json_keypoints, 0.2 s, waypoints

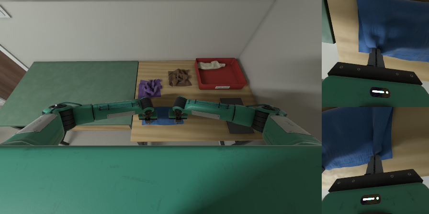R 468 -106 24, 0 -1 -100, 0 -100 1, 2. L 464 79 24, 0 1 -100, 1 -100 -1, 2. Base. Head 0 60. Camera 122 0 815, 50 0 -87, 0 -100 0
{"right": {"points": [468.3, -105.0, 144.4, 468.4, -94.5, 24.3, 468.4, -116.9, 24.5]}, "left": {"points": [464.5, 77.9, 144.0, 464.0, 67.8, 23.9, 463.9, 90.0, 24.1]}, "base": [0.0, 0.0, 0.000], "head": [-0.001, 1.046]}

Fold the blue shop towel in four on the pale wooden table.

{"right": {"points": [468.2, -106.2, 140.6, 468.3, -95.6, 20.6, 468.4, -117.7, 20.6]}, "left": {"points": [464.0, 79.4, 140.8, 463.8, 69.7, 20.8, 463.6, 90.7, 20.9]}, "base": [-0.1, 0.0, 0.000], "head": [0.001, 1.046]}
